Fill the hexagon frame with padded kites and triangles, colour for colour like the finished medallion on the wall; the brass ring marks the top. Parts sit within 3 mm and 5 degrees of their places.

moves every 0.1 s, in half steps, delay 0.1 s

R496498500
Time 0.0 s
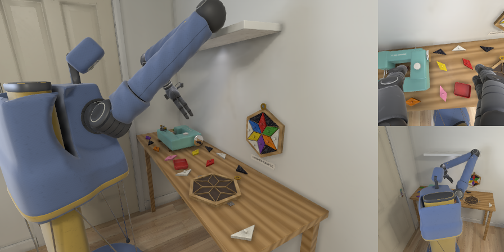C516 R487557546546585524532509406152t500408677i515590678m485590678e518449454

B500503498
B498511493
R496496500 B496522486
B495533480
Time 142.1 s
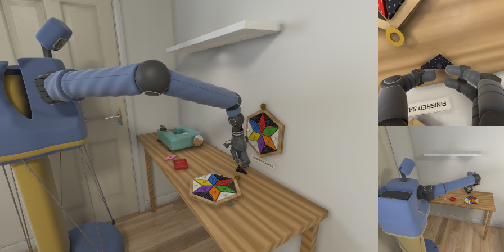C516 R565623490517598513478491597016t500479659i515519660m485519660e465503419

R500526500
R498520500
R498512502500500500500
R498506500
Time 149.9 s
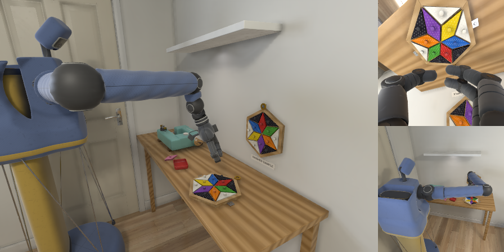C516 R527595450537593495508502600016t500480659i515519660m485519660e428505371

hold
hold
hold
hold
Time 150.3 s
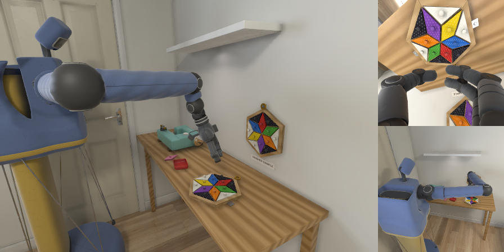C516 R527595450537593495508502600016t500480659i515519660m485519660e428505371

done
